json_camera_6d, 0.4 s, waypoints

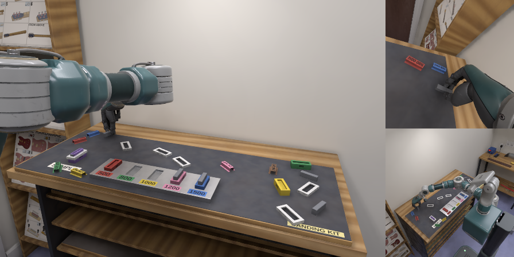R -327 6 1133, -1 93 36, -64 -29 72, 8, tips 14 33 125, 25 54 126, 6 57 125, -9 40 62, -21 40 56. Base. Camera 456, 1 -93 -36
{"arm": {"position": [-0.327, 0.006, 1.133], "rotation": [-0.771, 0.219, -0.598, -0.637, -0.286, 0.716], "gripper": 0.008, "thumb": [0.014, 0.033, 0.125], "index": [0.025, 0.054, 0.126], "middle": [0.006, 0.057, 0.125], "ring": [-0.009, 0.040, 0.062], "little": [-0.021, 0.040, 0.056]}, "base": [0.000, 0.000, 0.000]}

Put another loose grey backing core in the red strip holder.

{"arm": {"position": [-0.313, -0.009, 1.081], "rotation": [-0.712, 0.243, -0.658, -0.702, -0.259, 0.664], "gripper": 0.000, "thumb": [0.016, 0.041, 0.122], "index": [0.023, 0.049, 0.124], "middle": [0.006, 0.053, 0.124], "ring": [-0.009, 0.040, 0.059], "little": [-0.021, 0.040, 0.053]}, "base": [0.000, 0.000, 0.000]}
